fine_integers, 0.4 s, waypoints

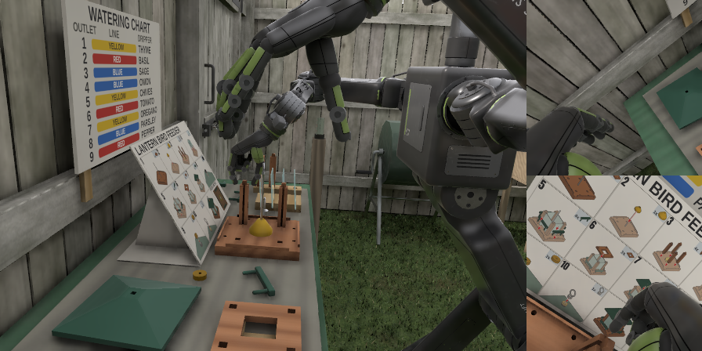R 500 -56 977, 1 0 -100, 100 -2 1, 20, tips 15 22 124, 15 71 125, 7 43 74, -10 40 66, -22 39 59. L 389 544 1209, 0 0 -100, -100 0 0, 96, tips 15 12 123, 21 -106 124, 4 -106 125, -13 -107 122, -28 -104 102. Base. Camera 382 971 1271, 7 -96 -26, -100 -8 4
50003,-5641,97713,22405,21974,158,2001,1520,2238,12418,1545,7146,12544,657,4331,7425,-1026,4033,6615,-2153,3945,5942,38909,54394,120927,22195,-22192,-3,9600,1503,1197,12309,2111,-10564,12424,397,-10618,12530,-1256,-10691,12154,-2814,-10437,10222,0,0,0

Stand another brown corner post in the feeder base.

49821,-10005,102479,20056,24124,132,2002,1512,2251,12405,1542,7121,12544,655,4338,7443,-1033,4034,6541,-2086,3957,5892,38856,54413,120927,22196,-22196,-6,9600,1500,1195,12310,2112,-10562,12425,397,-10616,12531,-1257,-10692,12153,-2815,-10436,10223,-3,-20,-1
